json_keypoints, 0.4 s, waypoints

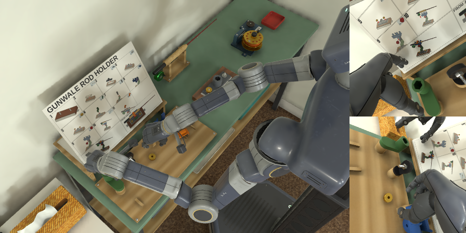R 485 254 101, 13 -11 -99, 65 76 0, 25, tips 15 19 124, 15 74 125, 6 44 75, -10 40 66, -21 39 60. L 549 451 129, 0 -1 -100, -100 -1 0, 96, tips 16 12 123, 24 -106 124, 7 -106 125, -10 -40 66, -22 -39 60. Base. Camera 22 683 1252, 35 -42 -83, -77 -64 0
{"right": {"points": [470.0, 267.9, 219.2, 470.9, 237.4, 101.0, 500.0, 271.4, 100.9], "thumb": [15.1, 19.2, 124.4], "index": [15.3, 74.0, 125.4], "middle": [6.3, 44.0, 74.7], "ring": [-9.8, 40.5, 66.2], "little": [-21.2, 39.1, 59.7]}, "left": {"points": [548.5, 451.5, 248.8, 490.8, 450.5, 128.6, 606.8, 451.2, 128.9], "thumb": [15.6, 12.3, 122.8], "index": [23.6, -105.8, 124.3], "middle": [6.5, -106.0, 125.3], "ring": [-10.0, -40.5, 65.9], "little": [-21.6, -39.0, 59.6]}, "base": [0.0, 0.0, 0.000]}

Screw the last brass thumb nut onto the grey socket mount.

{"right": {"points": [471.9, 282.6, 178.7, 473.5, 252.8, 60.3, 502.6, 286.8, 60.6], "thumb": [15.0, 19.1, 124.4], "index": [15.2, 74.2, 125.0], "middle": [6.3, 44.0, 74.8], "ring": [-9.8, 40.5, 66.5], "little": [-20.6, 39.1, 60.1]}, "left": {"points": [548.4, 449.7, 249.3, 490.6, 449.8, 129.2, 606.6, 449.6, 129.4], "thumb": [15.9, 12.1, 123.0], "index": [23.4, -104.9, 124.3], "middle": [6.7, -106.6, 125.0], "ring": [-10.0, -40.5, 65.2], "little": [-21.1, -39.1, 59.1]}, "base": [0.1, -0.1, 0.000]}
